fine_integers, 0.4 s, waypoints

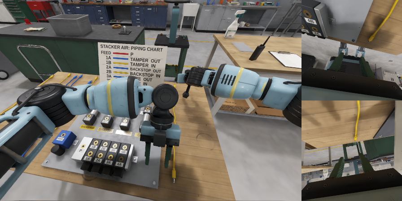R 749 -196 102, 79 -2 -62, 2 100 0, 46. L 300 -19 112, -59 9 -80, -14 -99 -1, 49. Base. Head 0 46. Camera 199 0 492, 69 0 -72, 0 -100 0
74941,-19628,10235,283,22348,-101,4595,29968,-1906,11234,-29259,2025,9767,4883,0,0,0,5,8037

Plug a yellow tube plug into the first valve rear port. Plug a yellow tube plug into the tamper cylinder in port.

80146,-16856,3886,1662,22656,-765,3475,29164,-8922,4070,-27699,2454,12745,3423,-2,-5,1,1,8040
